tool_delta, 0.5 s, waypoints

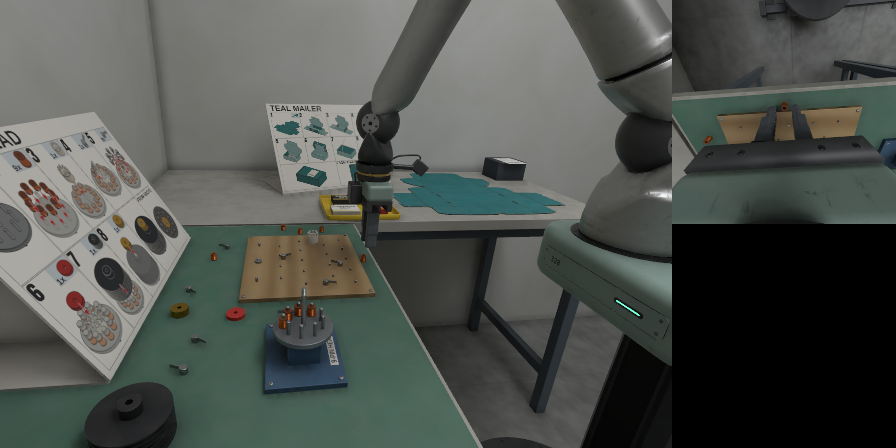R 77 283 682, 0 100 0, 17 0 -99, 22. Base. Camera 1133, 1 35 94, 100 -4 0

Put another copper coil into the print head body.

R500500530 B500500500
